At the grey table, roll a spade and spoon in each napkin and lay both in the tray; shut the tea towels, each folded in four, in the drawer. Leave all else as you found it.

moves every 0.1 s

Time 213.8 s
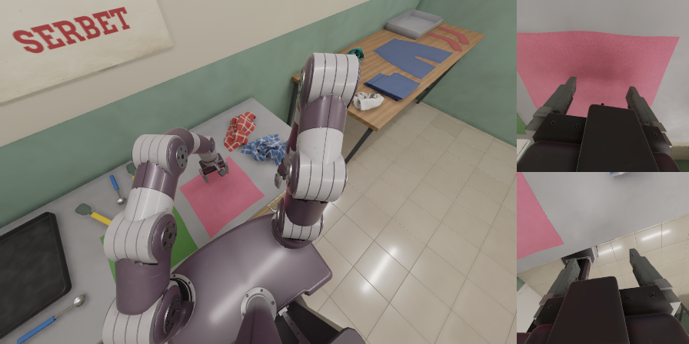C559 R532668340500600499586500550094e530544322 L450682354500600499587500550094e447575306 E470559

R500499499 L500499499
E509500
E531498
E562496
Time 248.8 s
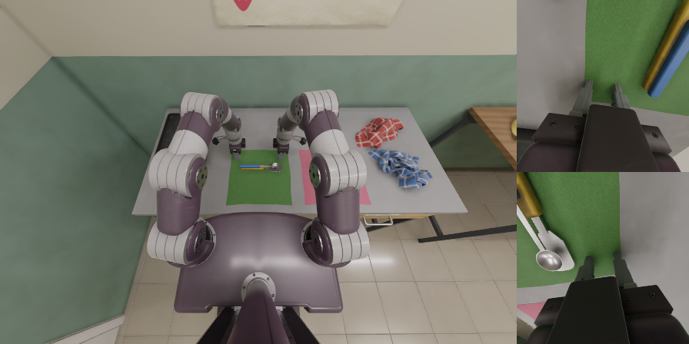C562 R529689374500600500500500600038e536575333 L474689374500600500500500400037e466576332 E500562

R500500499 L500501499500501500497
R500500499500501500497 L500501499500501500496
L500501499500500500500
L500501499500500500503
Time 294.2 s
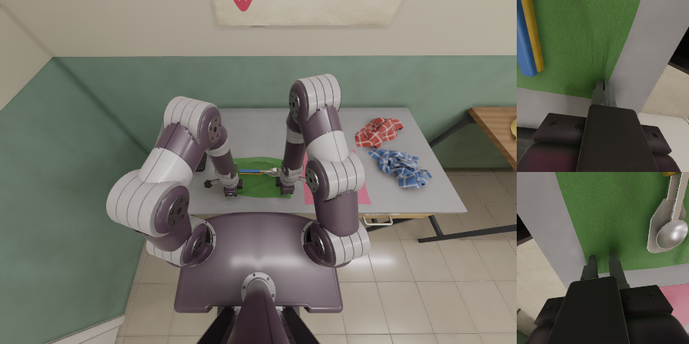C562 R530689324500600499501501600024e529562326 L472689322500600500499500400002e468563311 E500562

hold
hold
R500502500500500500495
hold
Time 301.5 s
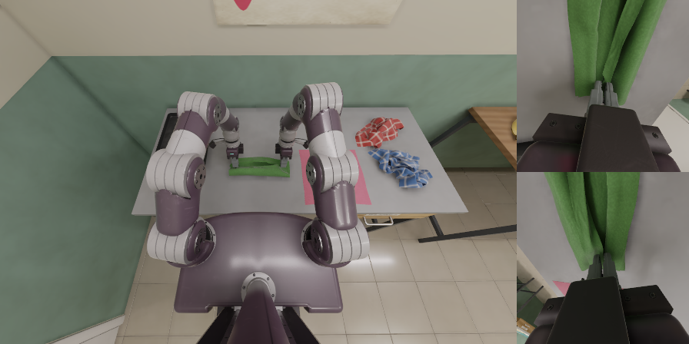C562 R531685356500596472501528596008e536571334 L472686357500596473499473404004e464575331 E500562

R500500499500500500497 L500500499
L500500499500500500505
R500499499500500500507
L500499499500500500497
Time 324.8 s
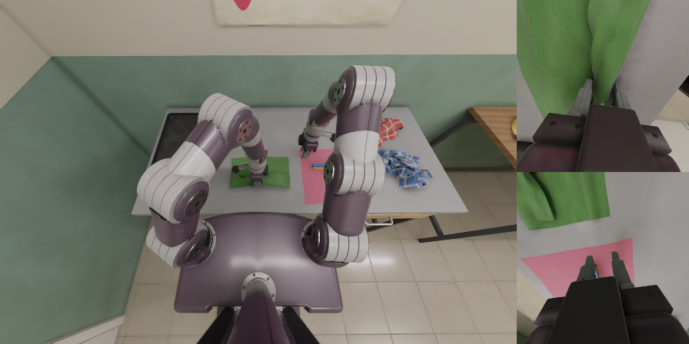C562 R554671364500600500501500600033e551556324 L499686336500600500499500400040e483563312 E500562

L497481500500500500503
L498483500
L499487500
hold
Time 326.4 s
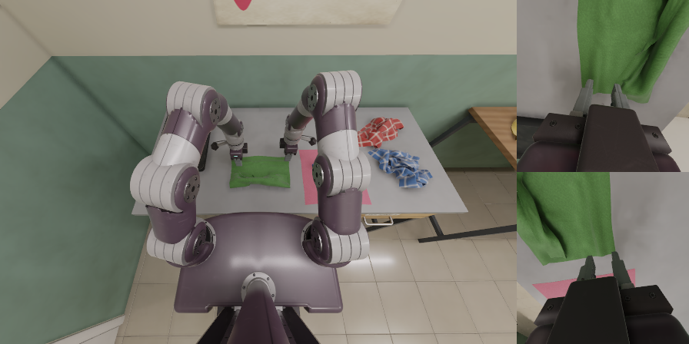C562 R534678364500600500501500600033e539560327 L477678360500600500499500400036e467562321 E500562

R486512499 L489508513
R489512500 L492511509
R492510500 L495511507501500500497
R496505499 L497507503500500500497
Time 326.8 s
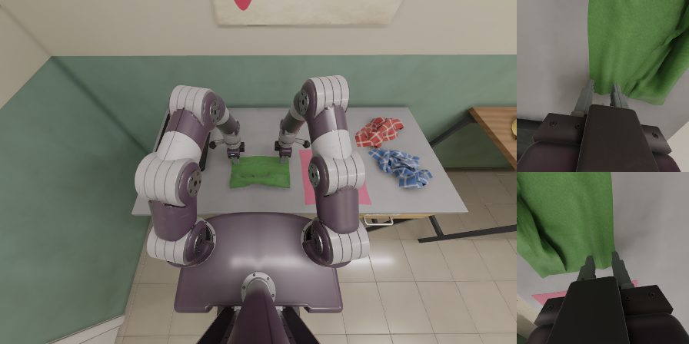C562 R530683364500600500501500600033e536565329 L473683364500600500499500400033e465567325 E500562

hold
hold
L501499499501500500500
hold
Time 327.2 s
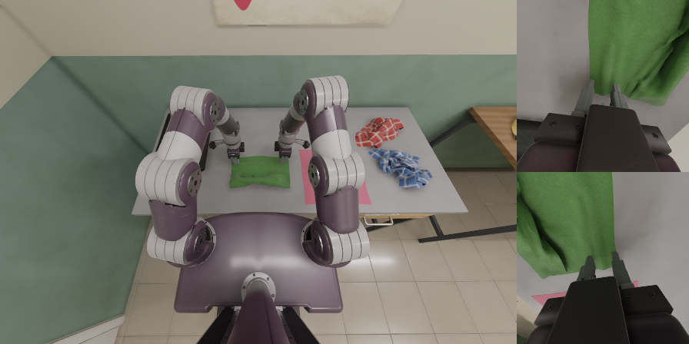C562 R530683364500600500501500600033e536565330 L473683364500600500499500400033e465568325 E500562

L500499499
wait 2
R500501500 L500502500
R500504501 L500504501500500500497
R501506502 L501506501
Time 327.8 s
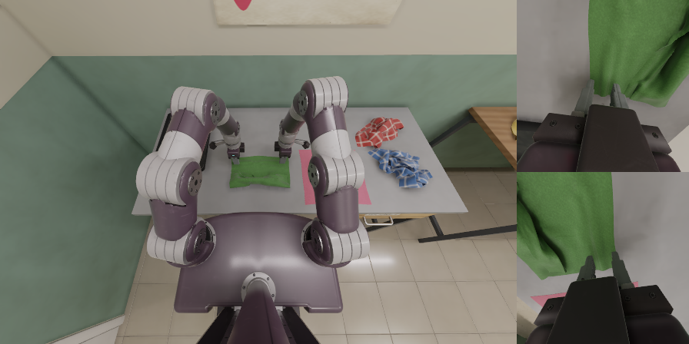C562 R530684365500600500501500600033e536566330 L473684364500600500499500400030e465568326 E500562

R501507502500500500497 L501507502
R500508501 L501508502
R500508501 L500508502
R500506502500500500495 L500507501
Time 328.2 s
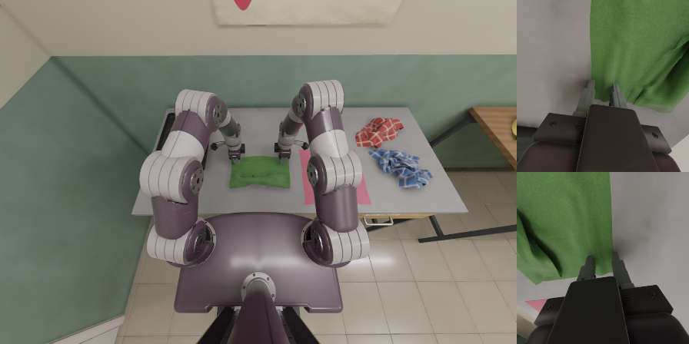C562 R530687366500600500501500600030e535569332 L474688365500600500499500400030e466572328 E500562

R500505501 L501504501500500500497
L501502500
hold
hold
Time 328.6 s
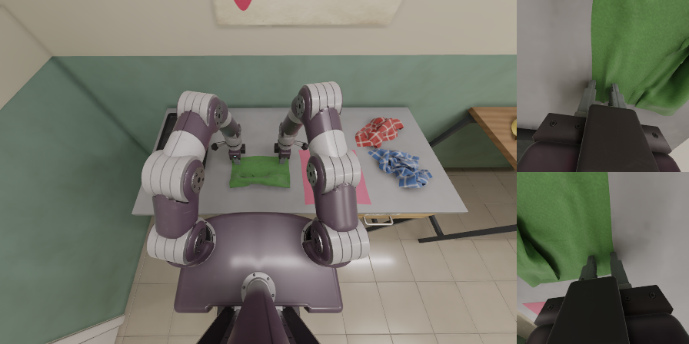C562 R530689367500600500501500600028e536570333 L474689366500600500499500400027e466573329 E500562

hold
hold
R500501499500500500493 L500502499500500500494
R500501498500500500490 L500502498500500500490
R500501498500500500495 L500502497
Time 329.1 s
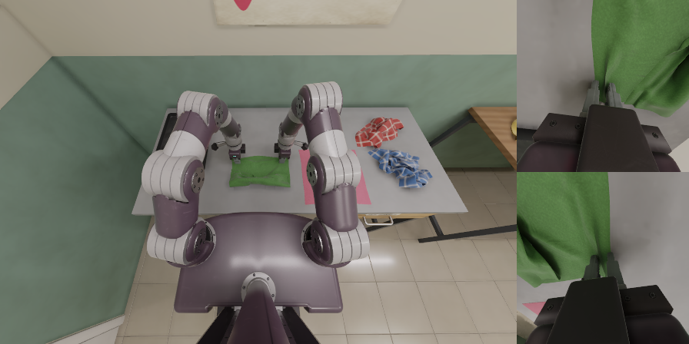C562 R530689367500600500501500600016e535570333 L474689366500600500499500400017e466573329 E500562

R500501498500500500492 L500502497500500500493
R500501497 L500502496
R500501497500500500497 L500502496500500500497
R501501497
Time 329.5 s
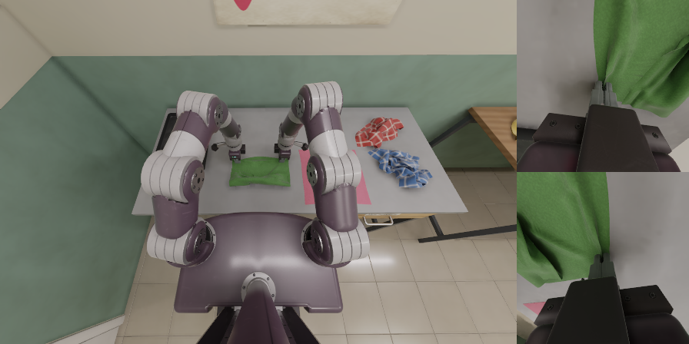C562 R530689366500600500501500600004e535570333 L474689365500600500499500400005e466573328 E500562

R501501497500500500495 L499502497500500500495
R500501497
L500502496
hold
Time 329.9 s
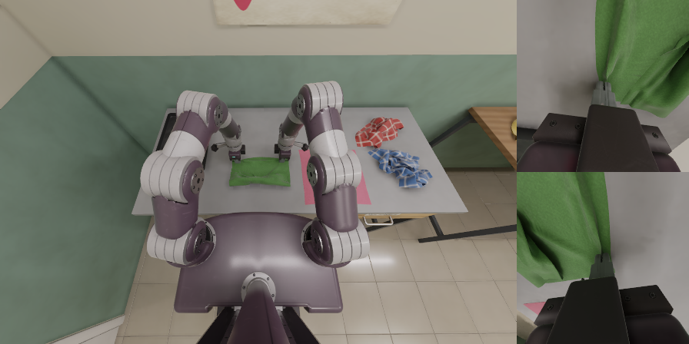C562 R530689366500600500501500600002e535570333 L474689365500600501499501400002e466572328 E500562

hold
R500501498
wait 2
R500494496 L499495496
R500487493 L499488493
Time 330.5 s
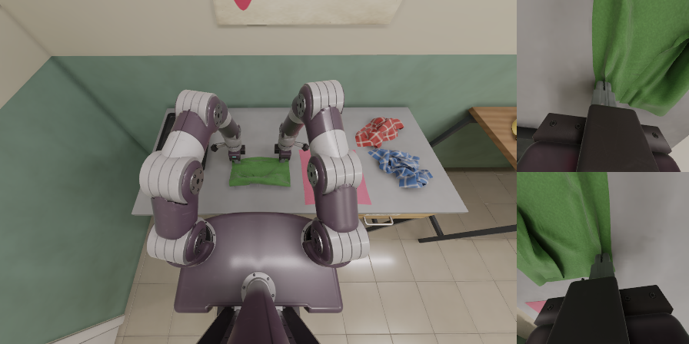C562 R530687364500600500501500600002e535569332 L474687364500600500499500400002e466571327 E500562

R500481492 L499481492
R500479490 L499478490
R500479488502500500500 L500479489501500499500
R499480488503500500500 L500480489503500499500
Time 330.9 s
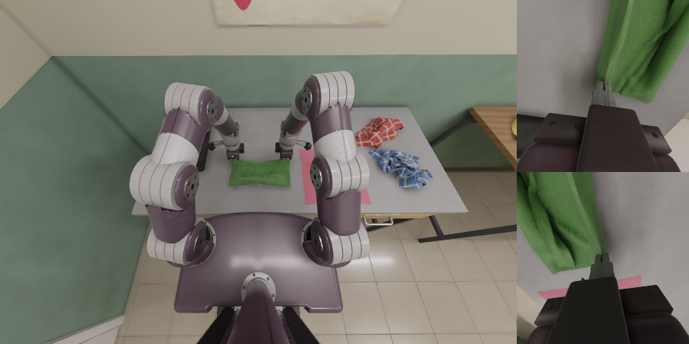C562 R530678360500600503501497600002e536561327 L474679360501600502499502400002e465563322 E500562

R499481487503500501500 L499482487503500499500
R500482484503500501500 L499483485503500499500
R500485483503500501500 L500485484504500499500
R500488483504500501500 L500487483504500500500
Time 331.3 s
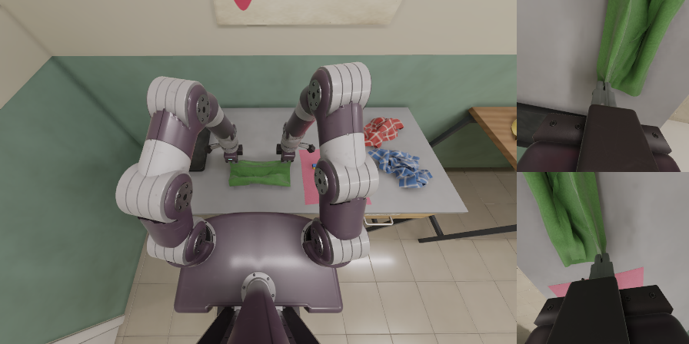C562 R530671354498600508501492600002e536552320 L473672354502600508499508400002e464555315 E500562

R500492483504500501500 L500491482504500499500
R500495482505500501500 L500494482504500498500
R500496481505500501500 L499496481504500499500
R500496480504500501500 L499497480505500499500
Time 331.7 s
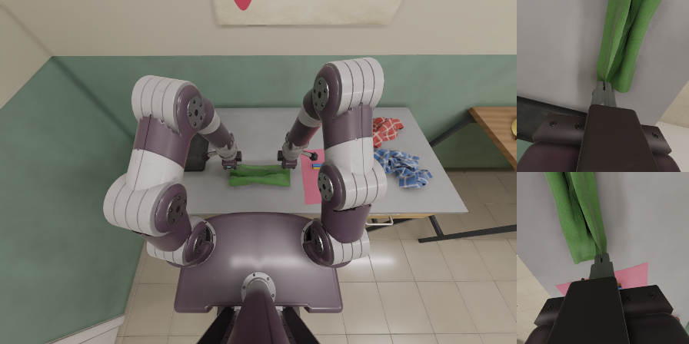C562 R530669346497599515502485599002e537547314 L473669346504599515500515401002e463550308 E500562

R500497481505500501500 L499497480505500499500
R500498481505500501500 L499498481505500499500
R500501481505500501500 L500502480505500498500
R500504481506500501500 L501504480505501498500e501498496
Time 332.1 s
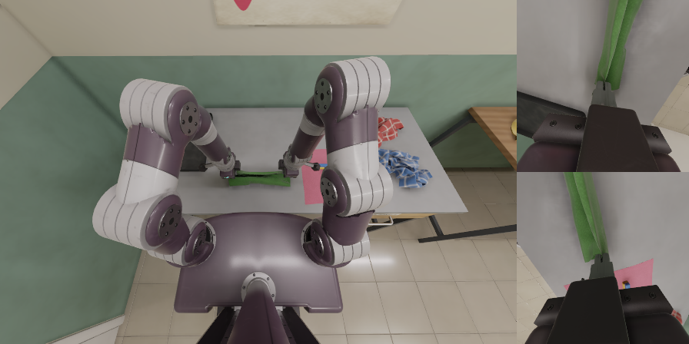C562 R530669338495597523502477597002e536545311 L473670337506597523500523403002e463548302 E500562

R500508482506500502500 L501508481505501497500
R500511483506500502500 L501511481506500497500
R500512484506499502500 L500512483506500498500
R500512486506499502500 L499512485506500498500
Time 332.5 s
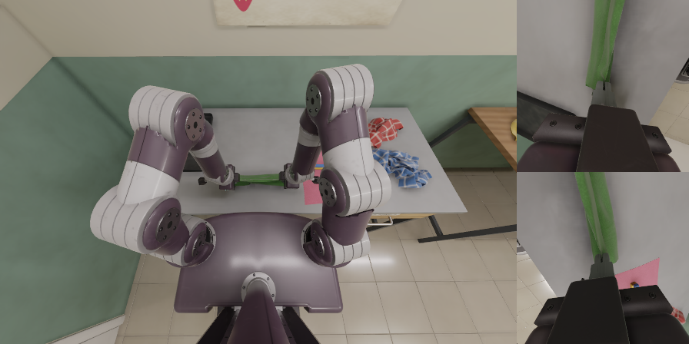C562 R530675331492594532502468595002e534550314 L473675330510595531500531405002e464551302 E500562

R500513488505500502500 L500514487505500498500
R500514490504500501500 L500515489504500498500
R500514492505500501500 L500515491504500498500
R500514493505500501500 L500515492505500498500
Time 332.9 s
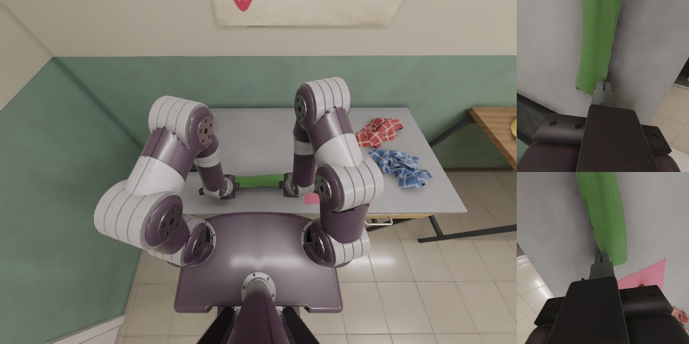C562 R530681327490592538503462592002e531560320 L473682326513592537502537407002e466558306 E500562

R500512495504500502500 L500513493505500498500
R500510497504500502500 L500510495504500499500
R500505498
R500501498501500500500 L500501498
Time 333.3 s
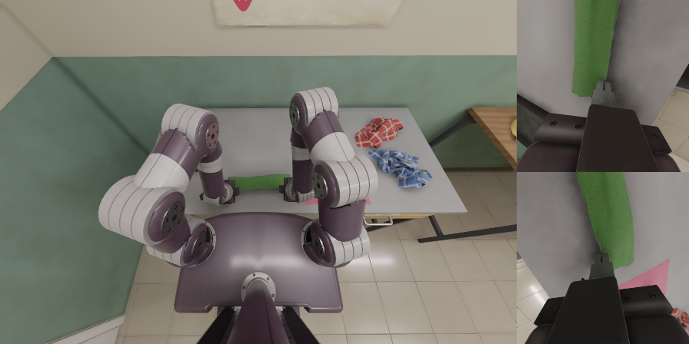C562 R530685326489590542504458591002e530568324 L473686324514590541502541409002e467565308 E500562

hold
Re505493476
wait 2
R500501499500500500510 L500500499500500500510
R500502498500500500511 L501501498500500500511
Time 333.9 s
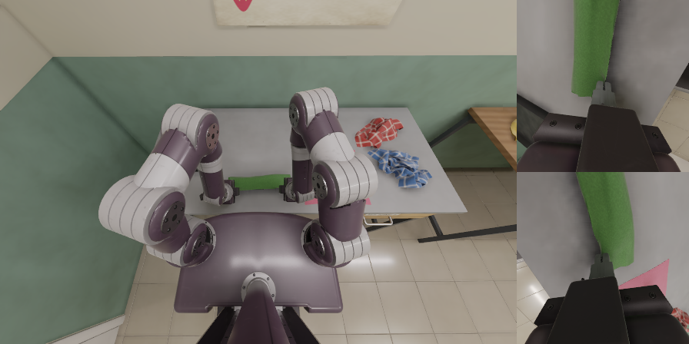C562 R530685326489590542503458591004e530568325 L473686324514590541502541409002e467565308 E500562

R499503498499500500500e499501496 L501502498499500500500e502501501
R499503497498500499500 L501502498498500500500
R500501493496500499500 L500501494496500501500
R500501490493500499500 L500501491494500502500
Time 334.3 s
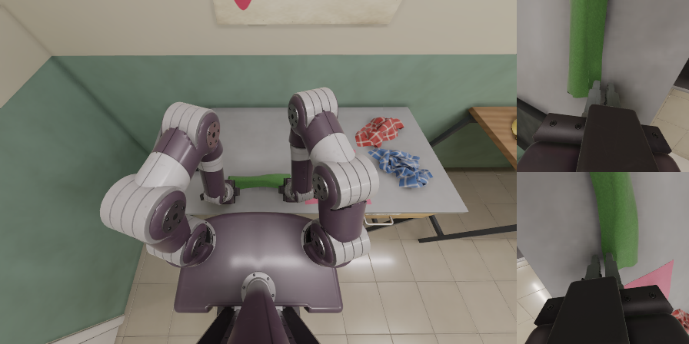C562 R530685325490591539503461592013e529567323 L473686323513592538502538408013e468564308 E500562

R500501487492500498500 L500501489492500502500
R500500486492500498500 L500501487492500502500
R499500488492500498500 L500500488492500502500
R500500491492500498506 L500499490492500502506
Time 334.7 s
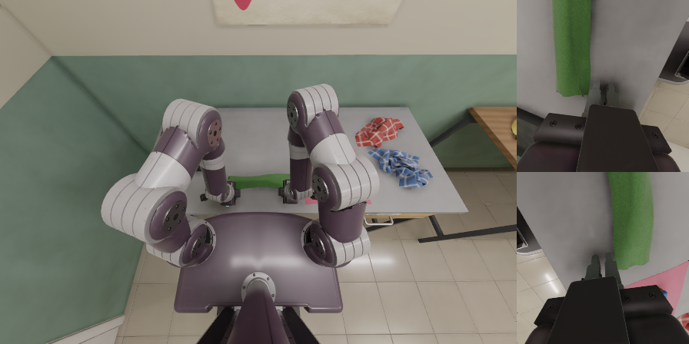C562 R529686320492596528502472596013e528564322 L473686318510596527501527404013e469562308 E500562

R502496496492500498500 L499496495492501503500
R504490501492500498506 L499491499492501503510
R506485504492500497500 L499484502492500503500
R508481506492500497505 L498480502492500503506
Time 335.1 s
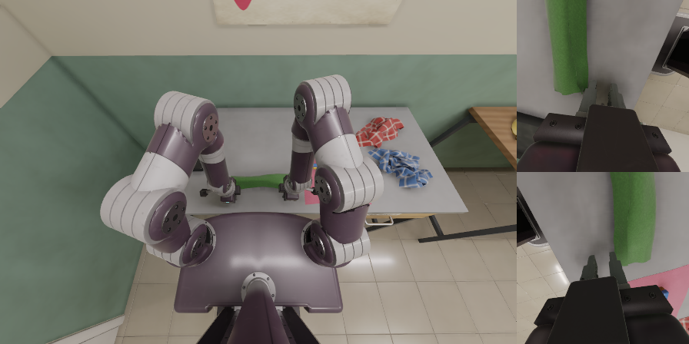C562 R531682320496599516501484599025e531556318 L472683317506599515499515401025e468556306 E500562

R508481506492500497500 L497481502492500503500
R507484505492500498500 L498484502493500503500e498486499
R503490503495500499500e506491491 L499491502496500502500e501492504
Re502499492
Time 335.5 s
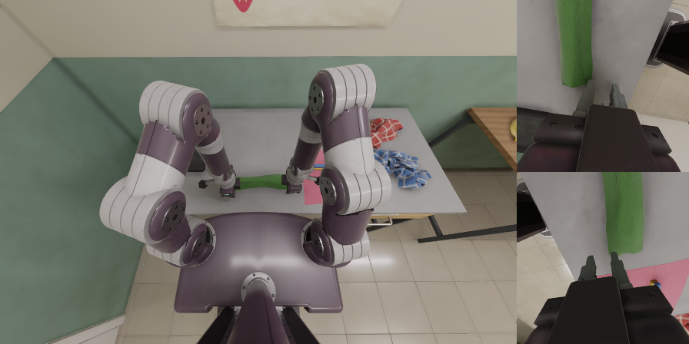C562 R534677322499600505501495600030e536550314 L472677319502600505499505400031e467551306 E500562

hold
R500499499
L500499499
hold
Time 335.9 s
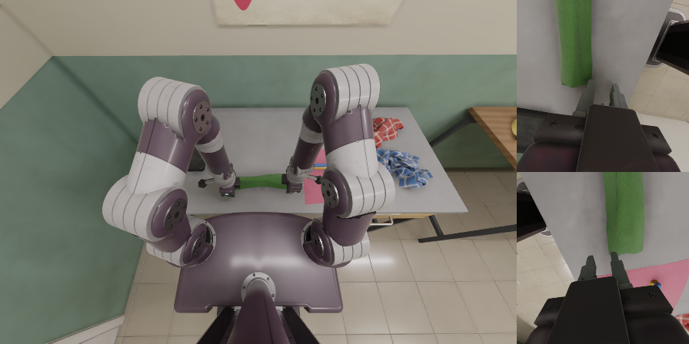C562 R534676322499600505501495600030e536549313 L472676319502600505499505400031e467550305 E500562

hold
R501500499 L501499500
hold
hold
hold
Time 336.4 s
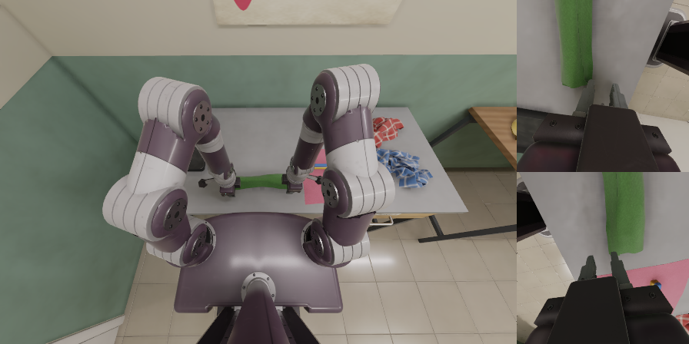C562 R534676322499600505501495600030e536549313 L472676319502600505499505400031e467550305 E500562

R506498505 L510500506499500500512
R513496511499500499500 L522499513498500501525
R519495516498500499500 L532499519
R522495518498500499500 L537500522499500500512
